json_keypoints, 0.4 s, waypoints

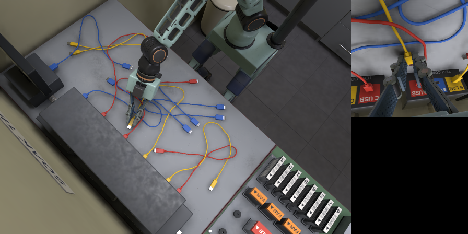R 664 -22 846, 54 21 -81, -36 93 0, 13. Base. Camera 851 229 1786, -31 -15 -94, -69 71 12
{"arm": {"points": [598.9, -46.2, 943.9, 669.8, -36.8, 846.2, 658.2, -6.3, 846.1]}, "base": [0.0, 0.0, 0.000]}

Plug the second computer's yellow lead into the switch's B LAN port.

{"arm": {"points": [566.5, -62.1, 990.4, 636.3, -49.8, 893.1, 630.0, -30.8, 893.0]}, "base": [-0.1, 0.1, 0.000]}
